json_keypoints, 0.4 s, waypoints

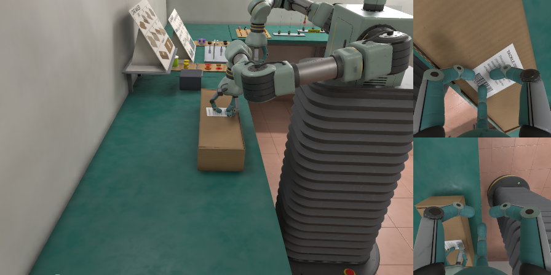R 353 -289 989, 0 0 -100, -87 50 0, 30, tips 0 -23 133, 19 11 132, -20 12 133. L 476 -7 885, 14 0 -99, 99 3 14, 29, tips 0 23 133, 19 -11 132, -19 -11 132. Base. Camera 517 1128 1436, 2 -86 -50, -100 -4 2
{"right": {"points": [352.8, -288.6, 1109.4, 374.3, -301.1, 989.3, 331.1, -276.0, 989.4], "thumb": [0.0, -23.3, 132.7], "index": [19.5, 11.0, 132.3], "middle": [-20.1, 11.6, 132.9]}, "left": {"points": [459.2, -6.9, 1004.1, 500.5, -5.8, 888.8, 452.1, -7.2, 881.9], "thumb": [0.0, 23.0, 132.6], "index": [19.4, -11.1, 131.9], "middle": [-19.3, -10.6, 132.0]}, "base": [0.0, 0.0, 0.000]}

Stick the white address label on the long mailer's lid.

{"right": {"points": [353.3, -288.1, 1109.9, 384.0, -305.9, 989.9, 322.2, -270.1, 990.0], "thumb": [0.0, -34.0, 136.2], "index": [33.3, 19.1, 139.4], "middle": [-32.7, 18.6, 139.4]}, "left": {"points": [458.9, -4.0, 1021.7, 514.9, -2.4, 908.4, 436.0, -4.6, 897.4], "thumb": [0.0, 34.7, 136.6], "index": [38.8, -23.2, 141.3], "middle": [-38.2, -25.2, 141.4]}, "base": [0.0, -0.6, 0.000]}
